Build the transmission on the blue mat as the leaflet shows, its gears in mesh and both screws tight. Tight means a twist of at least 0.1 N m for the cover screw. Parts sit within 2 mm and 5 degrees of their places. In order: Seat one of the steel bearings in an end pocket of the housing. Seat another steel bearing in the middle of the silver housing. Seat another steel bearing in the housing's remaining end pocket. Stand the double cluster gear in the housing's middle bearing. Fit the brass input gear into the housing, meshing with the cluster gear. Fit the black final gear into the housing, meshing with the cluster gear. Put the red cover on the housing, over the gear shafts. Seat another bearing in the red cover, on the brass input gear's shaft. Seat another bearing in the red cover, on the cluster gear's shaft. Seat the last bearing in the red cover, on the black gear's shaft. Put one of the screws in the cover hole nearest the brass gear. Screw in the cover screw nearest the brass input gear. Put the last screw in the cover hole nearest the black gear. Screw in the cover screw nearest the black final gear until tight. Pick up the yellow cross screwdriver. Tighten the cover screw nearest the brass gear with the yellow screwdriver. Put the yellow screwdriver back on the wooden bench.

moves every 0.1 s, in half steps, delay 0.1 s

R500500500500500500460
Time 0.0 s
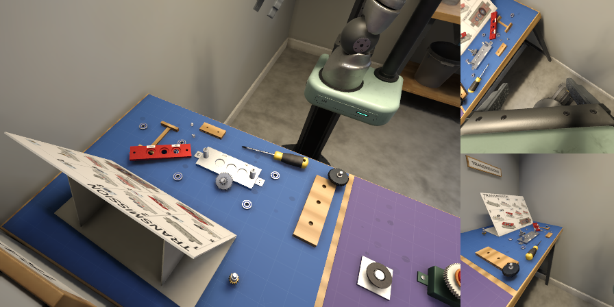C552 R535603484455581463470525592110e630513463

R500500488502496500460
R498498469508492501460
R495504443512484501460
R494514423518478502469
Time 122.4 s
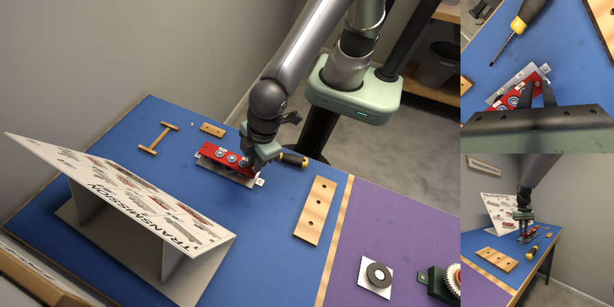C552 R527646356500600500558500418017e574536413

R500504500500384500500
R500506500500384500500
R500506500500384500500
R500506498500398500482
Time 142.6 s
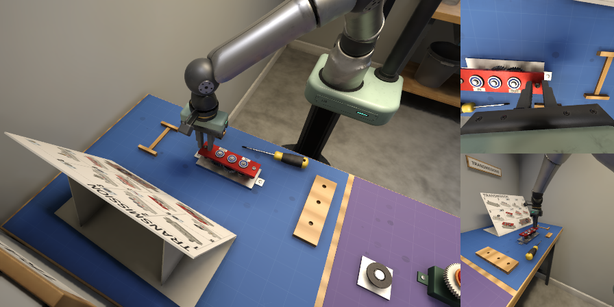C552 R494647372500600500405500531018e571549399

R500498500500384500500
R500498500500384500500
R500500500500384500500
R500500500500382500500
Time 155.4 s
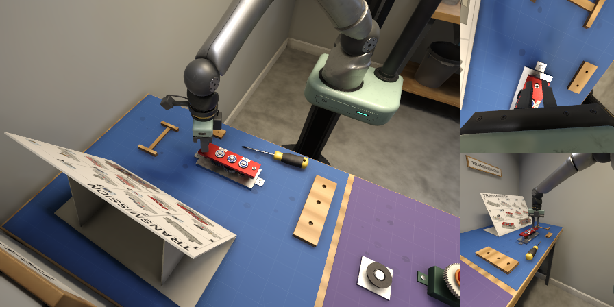C552 R493647372500600500499500600017e546547433

R500500500500616500500
R498500500500616500500
R500500500500616500500
R500500500500616500500
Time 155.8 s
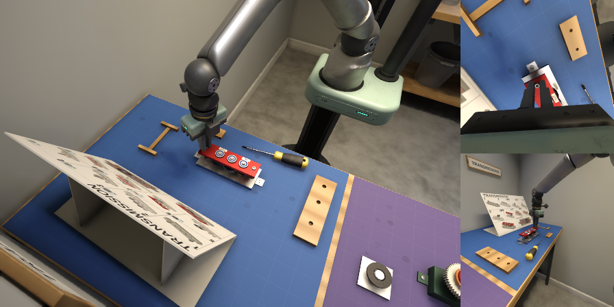C552 R493647372500600500583500556009e550545428

R500500500502616500500
R500500500502616500500
R500500500500618500500
R498500500500616500500
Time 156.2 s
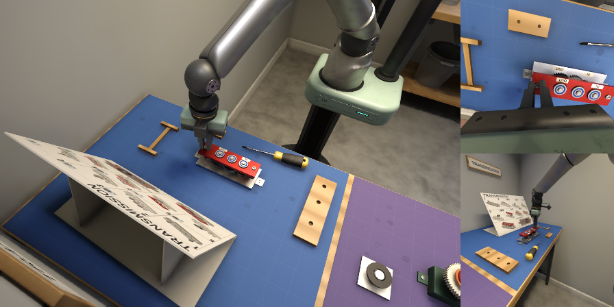C552 R494647372500600500598500482009e555544422

R498500500500616500500
R498500500500616500500
R498500500500618500500
R498500500500616500500
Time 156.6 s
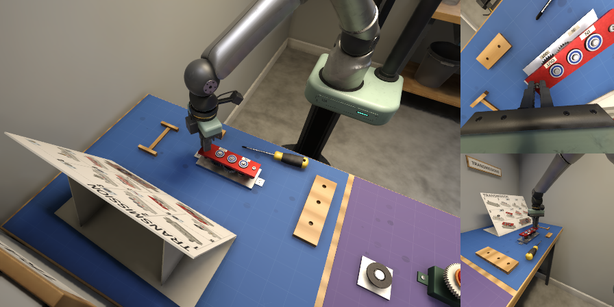C552 R494647372501600500547500412009e559544416

R498500500502616502500
R498500500502616502500
R498500500500616500500
R498500500500616500500
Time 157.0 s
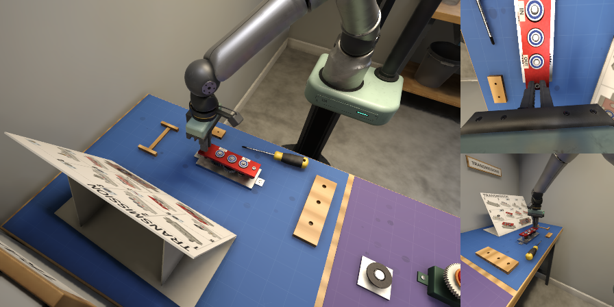C552 R494647372500600500451500413009e564545409

R498500500500618500500
R498500502500618500500
R498500502502616500500
R498500502502616500500
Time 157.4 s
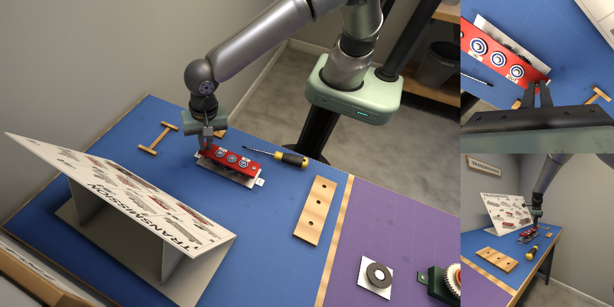C552 R494647372501600499403500474009e568548403

R500500500502608500500
R500500500500566502500
R500500500500522502500
hold
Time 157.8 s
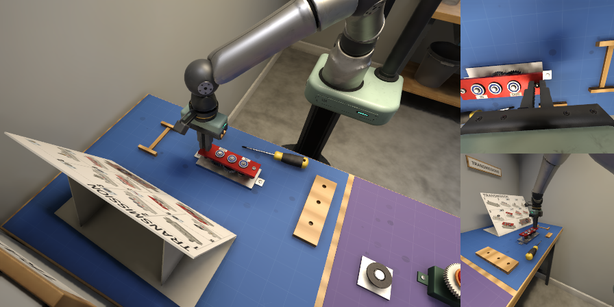C552 R493647372500600500411500545009e571550398

hold
R500496502500450500510
R500494502500400500509
R500494502500386500500
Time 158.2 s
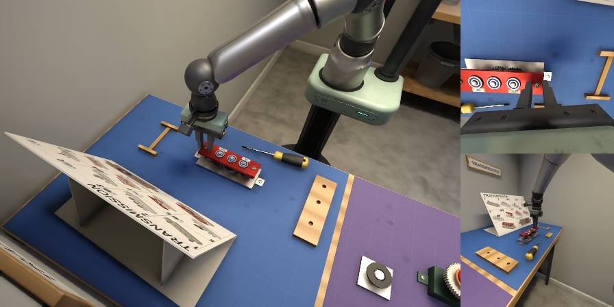C552 R493647372500600500405500532018e571550399

R500496498502384500500
R500498498500382500500
R500500500500384500500
R500500502500384500500
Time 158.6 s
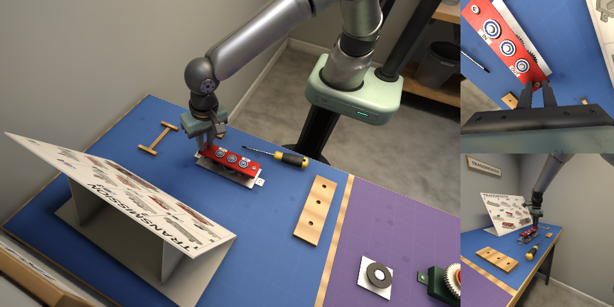C552 R493646372500600500422500437018e567546405

R500498500500384500500
R500500500500384500500
R500500500500384500500
R500500500500384500500
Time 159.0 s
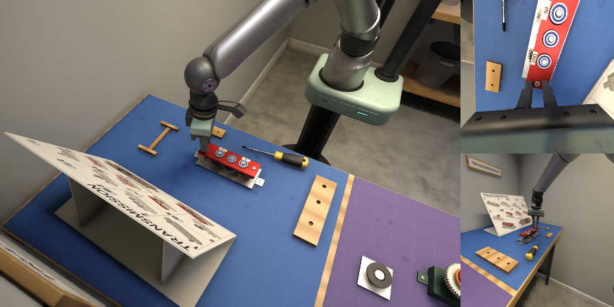C552 R493646372500600500500500400018e563544412

R500500500500384500500
R500500500500384500500
R500500500500382500500
R500500500500382500500
